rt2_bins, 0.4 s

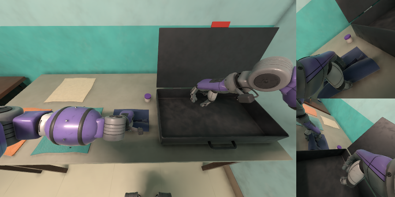R 442 -225 178, 0 0 -100, 77 64 0, 22, tips 15 28 124, 24 65 126, 6 65 125, -10 40 66. L 406 93 23, 0 0 -100, -100 0 0, 38, tips 16 -19 125, 21 -72 125, 4 -72 125, -13 -68 122. Base. Head 0 49. Camera 161 0 519, 66 0 -75, 0 -100 0

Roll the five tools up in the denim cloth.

0 128 128 128 128 128 128 196 128 128 128 128 128 128 128 128 128 128 128 128 128 128 131 128 146 129 198 128 127 128 128 129 128 128 128 128 128 128 128 128 128 128 128 128
